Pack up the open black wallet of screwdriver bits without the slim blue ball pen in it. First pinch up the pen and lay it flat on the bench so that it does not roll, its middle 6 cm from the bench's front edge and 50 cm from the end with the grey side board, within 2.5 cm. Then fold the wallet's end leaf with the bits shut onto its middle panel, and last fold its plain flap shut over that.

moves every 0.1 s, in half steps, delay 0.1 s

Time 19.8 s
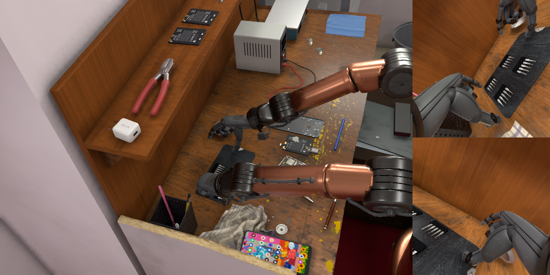C548 R482732456451584476418464544046t512500602i512580604m505537562r492534555e593676450 L474734411488599505579513440047t512501604i513420606m505463562r492466555e563670366

L487522505476500500500
L489514507482500502500
L491510507488504501500
L493512507496506500500
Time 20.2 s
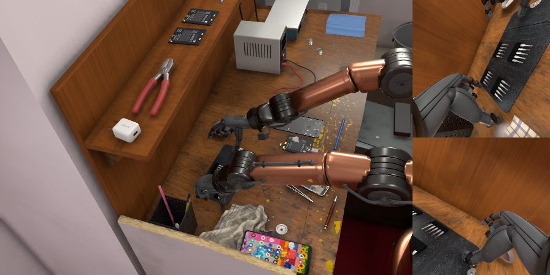C548 R482732456451584476418464544045t512500603i512580604m505537562r492534555e593676450 L473737411487598486580502440047t512502604i513420606m505463562r492466555e564676374

L495512510500508500500
L497510514500508498500
L495510512i501500500
hold
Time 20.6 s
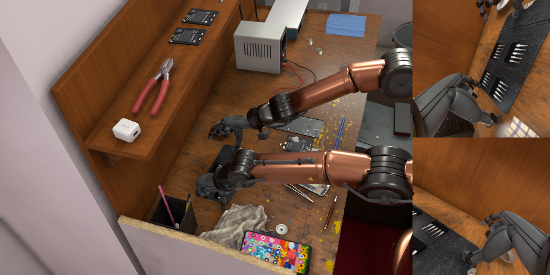C548 R482732456451584476418464544045t512500603i512580604m505537562r492534555e593676450 L473737412485598485577502436047t512502604i511420605m505463562r492466555e564676374

Li502500500
Li503500500
L493510505502502498500
L495506506514504499500
L498500504526506503500i503500500
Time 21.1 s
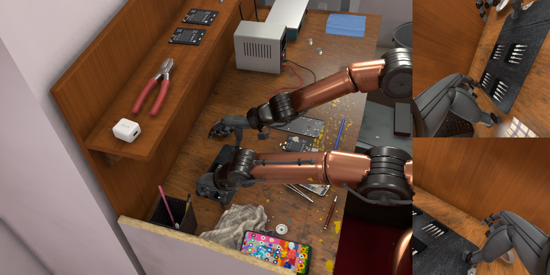C548 R482732456451584476418464544045t512501603i512580604m505537562r492534555e593676450 L473737412486598486577502436047t512502604i511420605m505463562r492466555e564676374

L498498504528506503500i503500500
L497498506524506502500
L494498503522504502500i500499500
Rt498499500 L494498503522502500500t502499500i499500500
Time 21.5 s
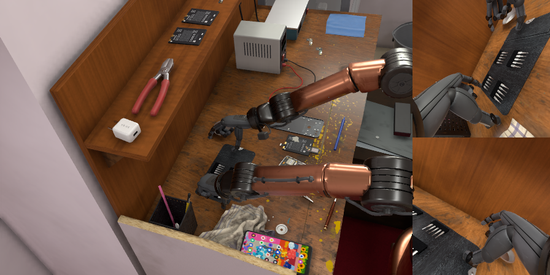C548 R482732456451584476418464544045t512501602i512580604m505537562r492534555e593676450 L474736412484599502574513435047t511502604i514420605m505463562r492466555e562671365

L496492504526502497500i498500500
L495484508529502495500t501500500
L499474512525498492500
L502472518515494489500
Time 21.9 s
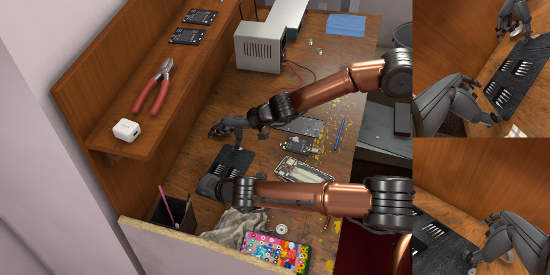C548 R482732456451584476418464544045t511501602i512580604m505537562r492534555e593676450 L474733414485596522573526437047t513501604i513420605m505463562r492466555e561673356

L501482514507494493500t499500500
L495498506502498496500
hold
hold
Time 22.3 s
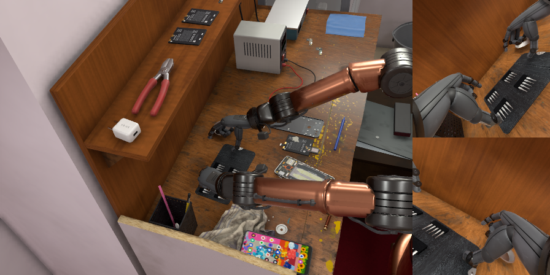C548 R482732456451584476418464544045t512501603i512580604m505537562r492534555e593676450 L476729416489595529577526441047t513501604i513420605m505463562r492466555e561670355

L498510516500498496500t500494500i500506500
L505518531499494492500
Rt498498500 L510528537498486484500t500494500i500506500
L513532533496480476500t500496500i500505500
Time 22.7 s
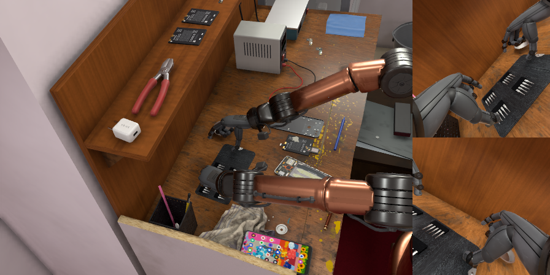C548 R482732456451584476418464544045t511501602i512580604m505537562r492534555e593676450 L476729418491595529578525442043t512499604i513423605m505463562r492466555e562670358

R488510503 L507534527497480472500t501488500i501513500m500500498r500500498
R490506503 L500530520496484476500t500499500i500501500m500500501r500501500
R488502503 L495526514496490481500m500500501r500500501
R490498503 L491520507495496489500m500500501r500500501
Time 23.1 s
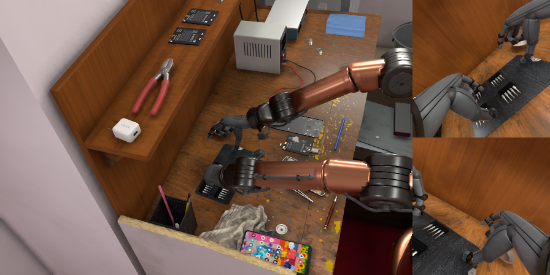C548 R481732456451584476418464544045t511500603i512580604m505537562r492534555e593676450 L480735424504596526588510453029t513490604i513433605m505463561r492466555e563673369

R491500505500498498500t500499500 L496514504
R493502505498496498500t502499501 L504514504498500498500i500499500
R501508508496492496500 L515514508500496498500t500503500
R509508511497490494500t502500500 L527512509500494500500t500504501
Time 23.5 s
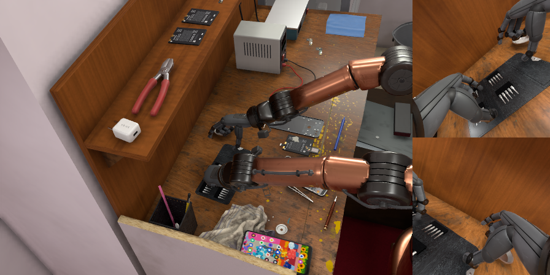C548 R482731457452584475417465543047t510499603i512580604m505537562r492534555e593675451 L481737425509597524590503456032t512491604i513428605m505463562r492466556e563675372

R511508511497488492500 L535512509500492500500t501505501
R509504511497488492500 L535512509500492500500t501506501
R501504510496492496500 L520502506
R491506507496496498500 L504494500498500500500
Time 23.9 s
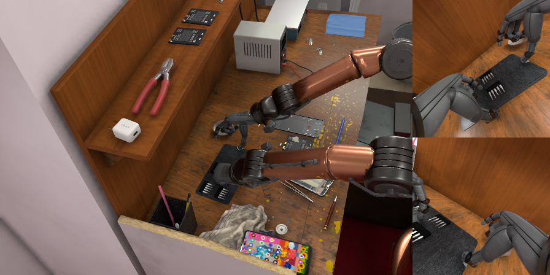C548 R487732458458586470412470537046t512499603i512580604m505537562r492534555e597676463 L488737426508596525592503461036t512494605i513427605m505463562r492466556e565663371

R488514503498498498500 L489484487498510504500t500500499
R489516505 L480480474497518510500t500498499
R490516503t499499500 L470488453495520510500
L462498442495520508500t500498500
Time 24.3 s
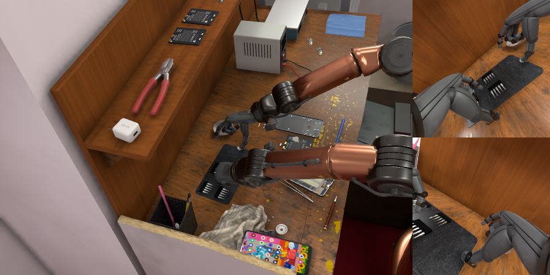C548 R487733458460586468411472536046t514500603i512580604m505537562r492534555e598678466 L487734423506597523589505455037t513496604i513428605m505463562r492466556e565661367

Rt498498500 L463512448495516506500
R487514505t497497500 L471522465496512504500
L481520484498508502500
Rt497496500 L488510495
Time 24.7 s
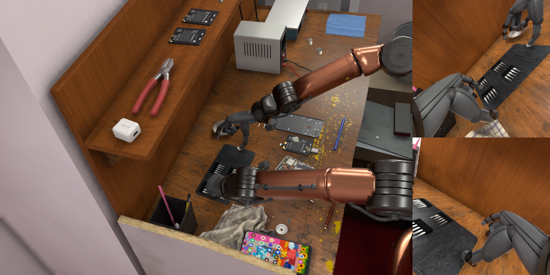C548 R487733458460586468411472536045t513501603i512580604m505537562r492534555e598678467 L482735413504598519583507445036t513494604i513428605m505463562r492466556e562667360

hold
Rt497495499
R485514505t496495499 L494506503
R485508505 L497508508499494494500
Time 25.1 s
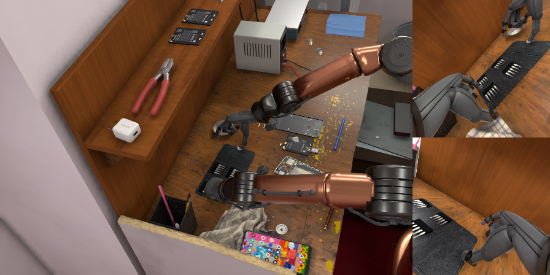C548 R487733458460586468411472536045t513500603i512580604m505537562r492534555e598678467 L481735412504598519582507444036t513494604i513428605m505463562r492466556e562668359

R485500505t497495499 L499508514499488490500
R487494507t497495499 L497508514499486490500
R487490507 L495510508499488492500
R485494505t501501500 L497510506499492494500
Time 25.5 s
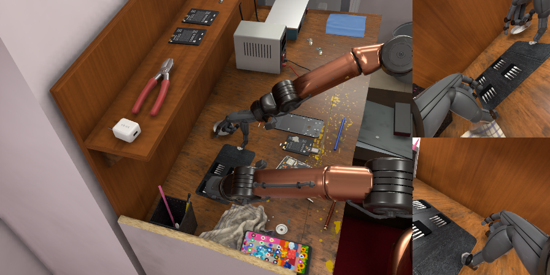C548 R487732458460586468411472536049t510496602i512580604m505537562r492534555e598678467 L482736413508598519586503449035t513494604i513428605m505463562r492466556e562668363

R485500507500498502500t503503501 L498508504498496496500
R485502509 L502506504
R485502509502498502500 L509506507
R485504509 L519506510
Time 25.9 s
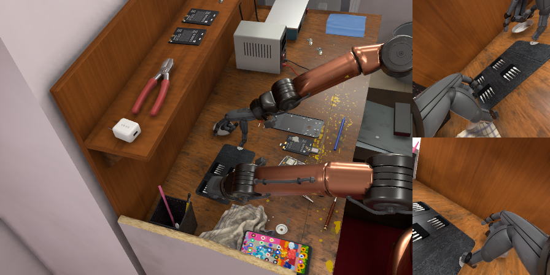C548 R486730458459586468411471535047t512498603i512580604m505537562r492534555e599679467 L483737414510598518588500453036t513494604i512427605m505463562r492466556e563668364

R485504509 L525506513
R483504508500498502500 L529506513
R483502508 L527504513
R485504509502498502500 L515498508i501502501
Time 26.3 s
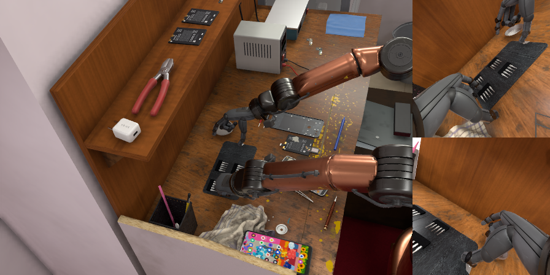C548 R486730459459585468411470534047t513498603i512580604m505537562r492534555e599681468 L489737416510598518588500453036t513494604i512426605m505463562r492466556e564661364

R485502509502498502500 L500490504500502500500i501503501
R485504509 L476488496501496506500i500501500
R483504508500498502500 L461492490501492510500
R483504506 L451502485501502510500
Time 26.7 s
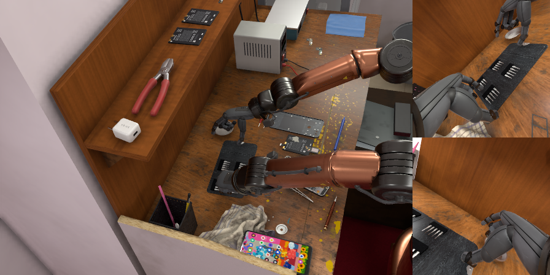C548 R485730460458585468411468533047t513498603i512580604m505537562r492534555e599683468 L488734416507598519589503454035t513494604i513429606m505463562r492466556e565658363

R485504509502498502500 L452510481499512506500
R485504507 L465510485500510504500
hold
hold
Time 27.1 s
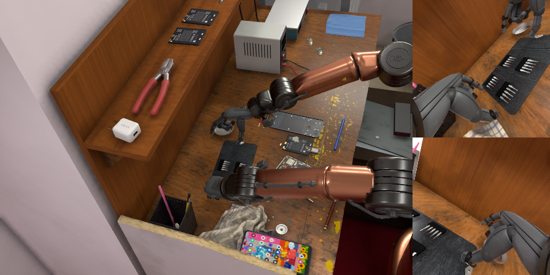C548 R484730460457585469411467531047t513498603i512580604m505537562r492534555e599685468 L481735413504598519586506450035t513494604i513428605m505463562r492466556e563666362

hold
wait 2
L496502502
R487506505
hold
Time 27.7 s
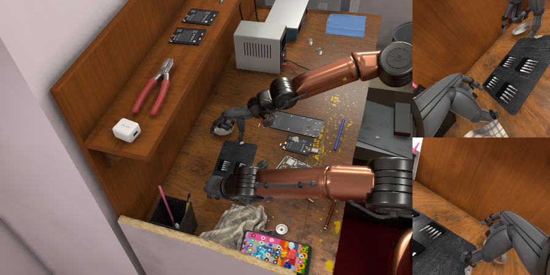C548 R484730460457585469411467531047t513498603i512580604m505537562r492534555e599685468 L481735413503598519586507450035t513494604i513428605m505463562r492466556e563666361

L494502501
hold
hold
R487512505 L496510502500496496500
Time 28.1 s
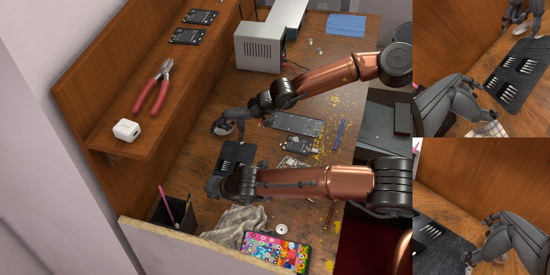C548 R484730460457585469411467531047t513498603i512580604m505537562r492534555e599686468 L481735413503598519586507450035t513494604i513428605m505463562r492466556e563666361

R487518505 L496516504501490494500
R487520505 L495518506
R487518505 L495516506
Rt498500500 L496512504500502498500
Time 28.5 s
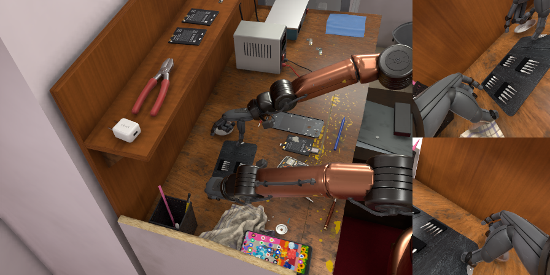C548 R484732460457585469411467531047t513498603i512580604m505537562r492534555e599687467 L481736413505598519588505453035t513494604i513428605m505463562r492466556e563666363

R488516503 L495508506
L497508512500504500500
Rt497499500 L498506516502504504500
Rt496499499 L499504512509506513500
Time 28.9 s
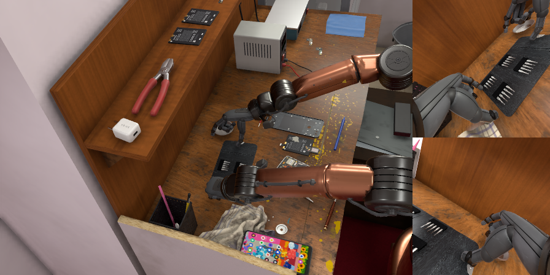C548 R484732460457585468411467531046t514499603i512580604m505537562r492534555e599688467 L482737414506598519588504452035t512494604i513428605m505463562r492466556e563668363

L499500508512508521500i501499500
L499502506508506517500
R485516505t498498500
Li502499500
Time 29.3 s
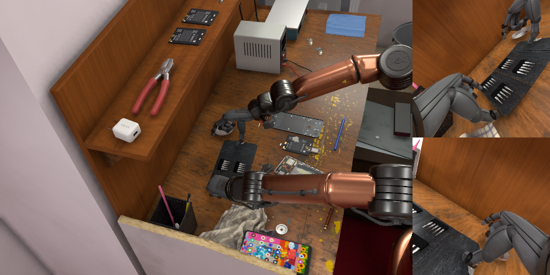C548 R484732460457585468411467531046t512500602i512580604m505537562r492534555e599688467 L482736415495597525585517450037t513495604i511428605m505463562r492466556e562665357

Rt498498500
Rt497498500 Li503499501
Rt498497500 Lt500498501
Li503500501
